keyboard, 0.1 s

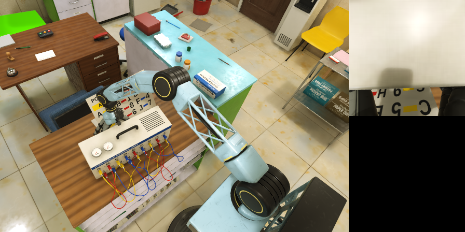R -235 1190 742, 11 98 -16, -87 2 -50, 97, tips 0 -60 175, 30 131 150, 0 60 178, -30 125 157. Base. Camera 1303, 8 80 59, 100 -9 0

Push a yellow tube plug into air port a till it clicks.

> z11 index 0 -2 2
